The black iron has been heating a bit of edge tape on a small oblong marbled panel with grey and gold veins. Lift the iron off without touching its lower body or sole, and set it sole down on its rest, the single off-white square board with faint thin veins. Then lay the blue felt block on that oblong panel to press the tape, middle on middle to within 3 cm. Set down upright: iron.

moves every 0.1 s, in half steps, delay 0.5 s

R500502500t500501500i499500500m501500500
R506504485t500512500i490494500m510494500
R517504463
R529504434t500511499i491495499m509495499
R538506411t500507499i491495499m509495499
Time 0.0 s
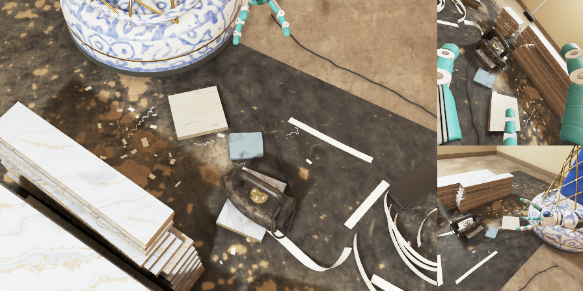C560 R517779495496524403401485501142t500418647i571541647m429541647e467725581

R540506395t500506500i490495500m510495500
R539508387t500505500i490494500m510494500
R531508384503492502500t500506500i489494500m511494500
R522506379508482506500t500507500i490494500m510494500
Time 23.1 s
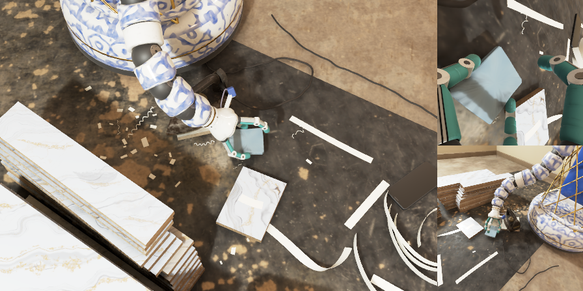C560 R514833446572570501537464414089t500446647i544526647m455527647e442753498

R506498395498534499500
R507502393500534500500
R504506396500532500500
R503516398499530502500
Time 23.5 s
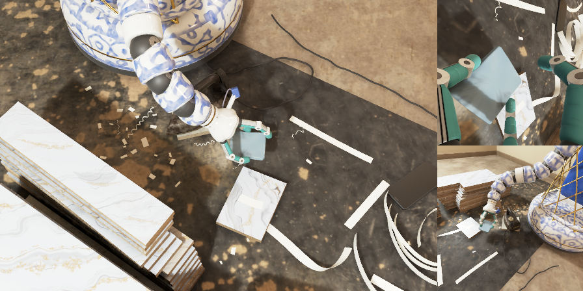C560 R514822434571570493526464410089t500446647i544526647m455527647e442750498

R502528407499524502500
R501544431
R501550461500508500500
R499540487
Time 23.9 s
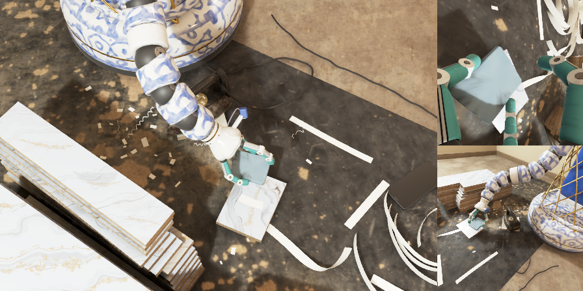C560 R515822416569569479507464407089t500446647i544526647m455527647e446749490

R499520494
hold
hold
hold
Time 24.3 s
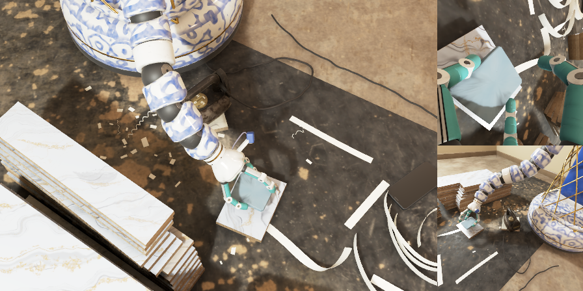C560 R515827401566569470496464407089t500446647i544526647m455527647e450748478

hold
hold
hold
hold
R501512498
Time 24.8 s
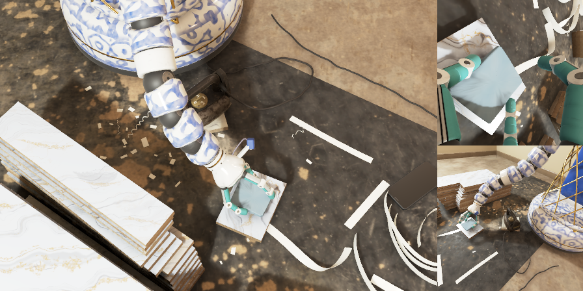C560 R515831400565569469495464407089t500446647i544526647m455527647e450749475

R501524498
R501530498
R500526500
R499518502t500500499i502501500m500499500
Rt500496500i505503500m496501500
Rt500494500i508504500m493503500
Rt500494500
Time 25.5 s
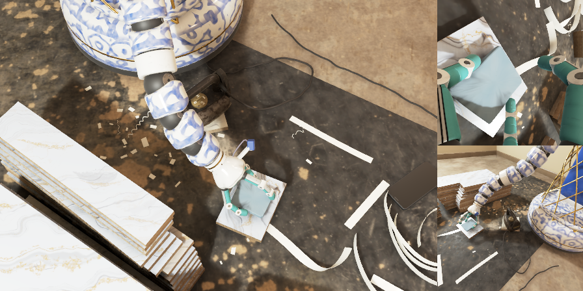C560 R516833400565569469495464407089t500446647i544526647m455527647e451749474

Rt500497500
hold
hold
R500500500
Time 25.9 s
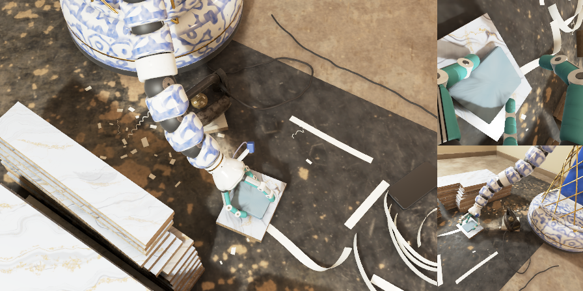C560 R515835400565569469494464407094t500444647i547527647m453527647e451749472

R500486500
R498468499
R493446502
R483430510
R468420516
R453418523
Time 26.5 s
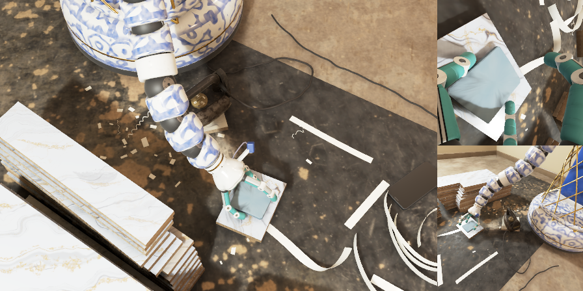C560 R515835400565569469495464407104t500440647i552530647m448530647e451749472

R441428529
R436436530
R444448526
R455460521
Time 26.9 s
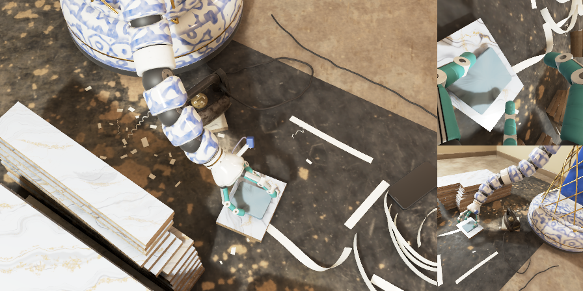C560 R514827400565570469495464407104t500440647i552530647m448530647e450748477

R472478514
hold
hold
hold
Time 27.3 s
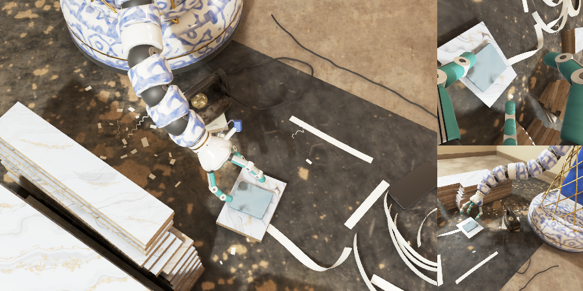C560 R506813404565570469495464407104t500440647i552530647m448530647e444747487

hold
hold
hold
hold
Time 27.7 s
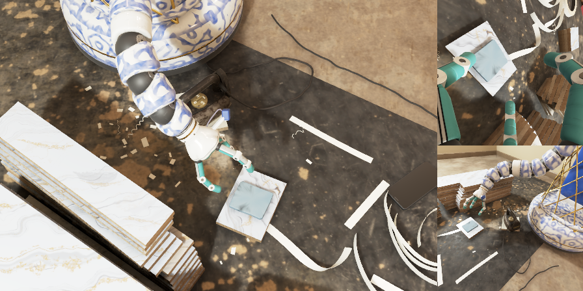C560 R500807407565569469495464407104t500440647i552530647m448530647e440746492

hold
hold
hold
hold
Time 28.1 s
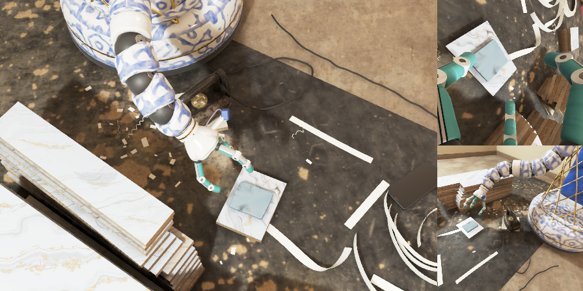C560 R500808407565569469495464407104t500440647i552530647m448530647e439746492

hold
hold
hold
